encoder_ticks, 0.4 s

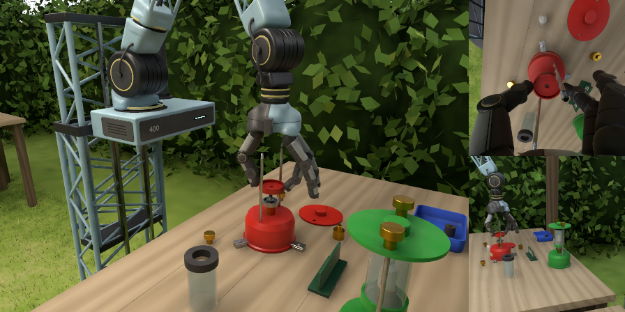R joints -5 24 -16 126 13 32 -37, 562 -71 150, 0 1 -100, 96 29 0, 52, tips 0 -38 176, 30 95 176, 0 37 178, -30 95 176. Torso joints 568. Camera 876 -686 426, -53 79 -31, 83 56 0
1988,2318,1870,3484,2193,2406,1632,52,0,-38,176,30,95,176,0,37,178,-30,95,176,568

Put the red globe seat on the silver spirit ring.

1980,2328,1857,3486,2211,2399,1612,38,0,-29,174,30,94,176,0,22,175,-30,95,176,569
